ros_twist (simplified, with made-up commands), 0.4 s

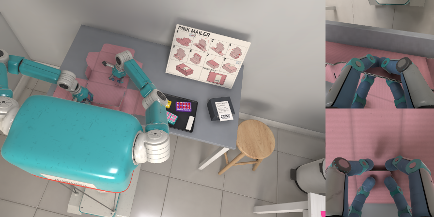R 508 18 29, 0 25 -97, 71 -68 -18, 26, tips 0 -21 122, 20 0 122, 0 19 121, -19 0 121. L 309 115 56, 0 -32 -95, -72 66 -23, 1, tips 0 5 122, 6 0 122, 0 -9 122, -10 0 120. Base. Camera -205 -261 1256, 43 -2 -90, 18 -98 10

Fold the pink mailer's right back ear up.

right_twist: {linear: {x: -0.001, y: 0.007, z: 0.069}, angular: {x: -0.27, y: 0.08, z: -0.01}}
right_gripper: {position: 0.022}
right_thumb: {thumb_x: 0.000, thumb_y: 0.030, thumb_z: 0.001}
right_index: {index_x: -0.041, index_y: 0.000, index_z: -0.004}
right_middle: {middle_x: 0.000, middle_y: -0.026, middle_z: -0.004}
right_ring: {ring_x: 0.036, ring_y: 0.000, ring_z: -0.003}
left_twist: {linear: {x: 0.000, y: 0.000, z: 0.000}, angular: {x: 0.00, y: 0.00, z: 0.00}}
left_gripper: {position: 0.000}
left_thumb: {thumb_x: 0.000, thumb_y: 0.000, thumb_z: 0.000}
left_index: {index_x: 0.000, index_y: 0.000, index_z: 0.000}
left_middle: {middle_x: 0.000, middle_y: 0.000, middle_z: 0.000}
left_ring: {ring_x: 0.000, ring_y: 0.000, ring_z: 0.000}
cmd_vel: {linear: {x: 0.000, y: 0.000}, angular: {z: 0.000}}
